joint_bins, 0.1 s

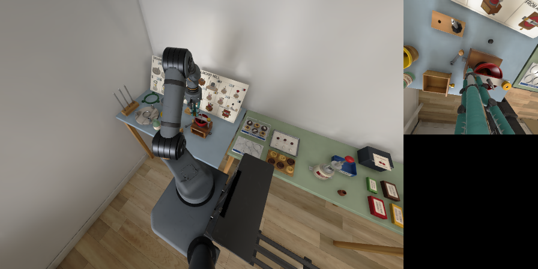R joints 23 49 40 97 -14 50 -54, 324 -437 159, -1 0 -100, -51 -86 0, 23. Torso joints 874. Camera -27 106 846, 27 -50 -83, -88 -48 0

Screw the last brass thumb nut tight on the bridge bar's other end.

124 134 130 125 127 130 171 27 128
